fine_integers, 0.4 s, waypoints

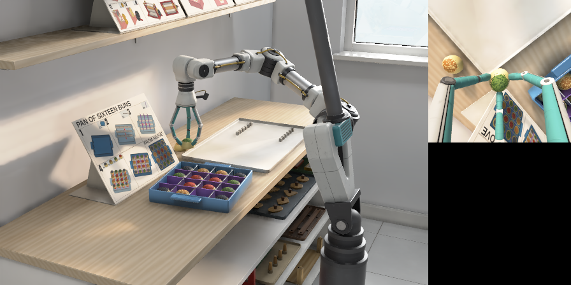R 638 -23 84, 0 0 -100, -38 93 0, 40, tips 0 -27 199, 23 14 199, -22 13 199. Base. Camera -423 1849 821, 43 -84 -33, -89 -45 0
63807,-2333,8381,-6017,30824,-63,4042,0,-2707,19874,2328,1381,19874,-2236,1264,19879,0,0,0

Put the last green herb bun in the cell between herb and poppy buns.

58239,13907,8369,-6023,30842,27,2540,0,-2110,19787,1797,1023,19753,-1606,734,19680,5,5,-3
